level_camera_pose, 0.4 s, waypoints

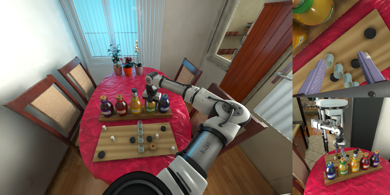R 36 491 487, 1 100 1, 94 0 -35, 59. Base. Head -11 40. Camera 1469, 0 64 77, 100 0 0
R509623372501600501594500465059 B500500500 E500500

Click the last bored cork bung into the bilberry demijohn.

R511644341500600501593500465059
